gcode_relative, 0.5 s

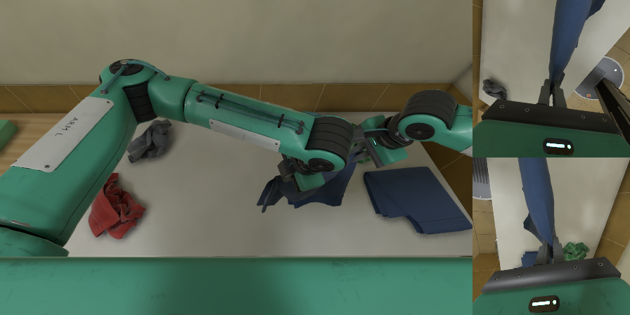R 463 -329 1116, 26 9 -96, 91 30 28, 8. L 401 -132 1115, 28 10 -96, -91 -30 -29, 7. Base. Head 0 54. Camera 128 -3 1580, 58 0 -82, 0 -100 0

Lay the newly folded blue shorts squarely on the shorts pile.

T1 G91 G1 X5.0 Y-57.8 Z0.8 A0.5 B-0.9 C3.9 S5.8
T2 G91 G1 X-8.3 Y-61.5 Z0.0 A-0.1 B-0.6 C3.8 S5.0
